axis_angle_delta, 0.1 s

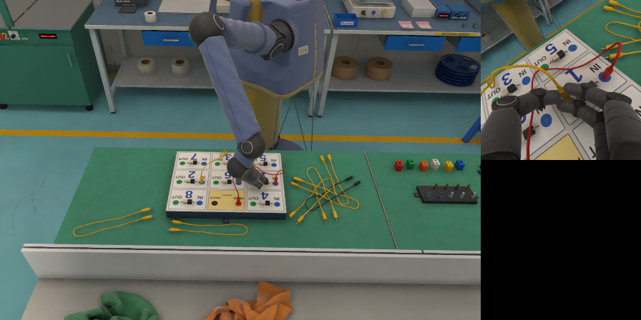R 442 -719 78, -27 60 -76, 96 12 -25, 0, tips 0 -11 158, 15 13 161, -15 4 158. Base. Camera 1166 -1551 1194, -50 53 -68, 71 70 2

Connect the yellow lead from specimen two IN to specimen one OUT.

position: -0.2 0.0 -0.3; rotation: -0.13 0.11 -0.98 0.1; thumb: 0.0 0.5 -0.3; index: 0.0 -1.1 -0.6; middle: 0.0 0.6 0.3
base: 0.0 0.0 0.0
